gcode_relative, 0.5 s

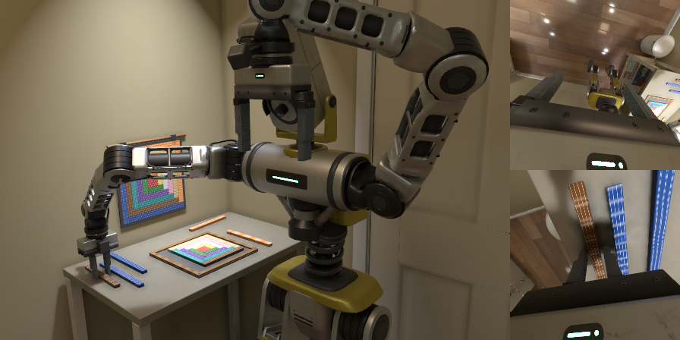R 271 -624 19, 0 0 -100, -100 2 0, 30. L 359 184 510, 0 0 -100, 0 -100 0, 110. Base. Camera 851 624 628, -70 -68 -22, -69 72 -3

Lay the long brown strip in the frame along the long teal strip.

T1 G91 G1 X-1.2 Y1.1 Z15.6 A0.0 B0.0 C0.0 S0.0
